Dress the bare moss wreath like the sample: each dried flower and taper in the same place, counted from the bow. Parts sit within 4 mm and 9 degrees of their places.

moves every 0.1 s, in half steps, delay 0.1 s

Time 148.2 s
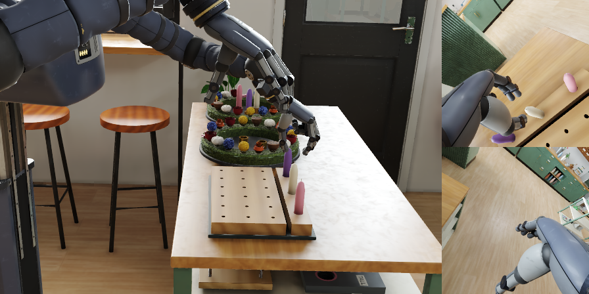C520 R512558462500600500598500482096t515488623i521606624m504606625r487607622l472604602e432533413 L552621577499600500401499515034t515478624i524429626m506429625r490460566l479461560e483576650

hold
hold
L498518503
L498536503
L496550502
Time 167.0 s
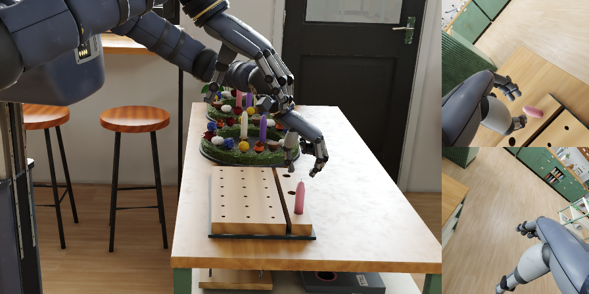C520 R512558462500600500598500482096t515488623i521606624m504606625r487607622l472604602e432533413 L552622550500600500403500525034t514478624i524429625m506429625r490459566l478461560e493580629

L499536502
L499550502
L500554500
L498548499
L498538499t501495500i500505500m500504500
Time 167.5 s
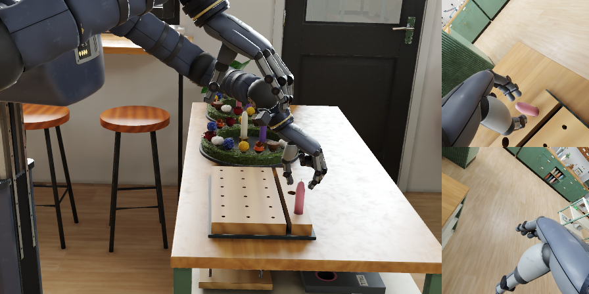C520 R512558462500600500598500482096t515488623i521606624m504606625r487607622l472604602e432533413 L552632550500600500403500525034t514478624i524429625m506429625r490459566l478461560e491584628

L500526500m500505500
L500520500t500495500i500506500m500505500
Lt500496500i500506500m500505500
Lt500496500i500506500m500505500
Lt500496500i500506500m500505500
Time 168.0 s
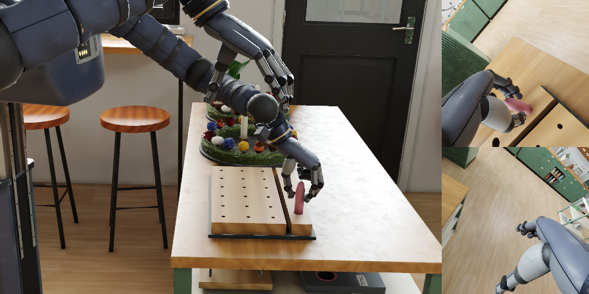C520 R512558462500600500598500482096t515488623i521606624m504606625r487607622l472604602e432533413 L552639550500600500403500525021t515472624i524436626m506435625r490459566l478461560e489586627

Lt500496500i500506500m500505500
Lt500497499i499502499m500501499
Lt501491497i499503498m500503498r500500498l501499499
L499498502t501486495i498505497m500505497r500500497l501500497
L499482502t501485495i499507497m500507497r500500497l501500497
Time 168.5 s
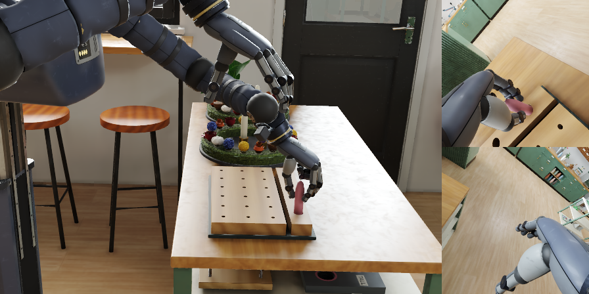C520 R512558462500600500598500482096t515488623i521606624m504606625r487607622l472604602e432533413 L552639550500600500403500525016t515470624i524440626m506439625r490459566l479461559e489586627

L500464500t501487496r500500497l501500497
L500450500r500500497e514478508
L497442505i498507498r500500497l500500498e513474513
L494432526500496500500r500500497l500500498e506472529
L489426554500492500500e498470550
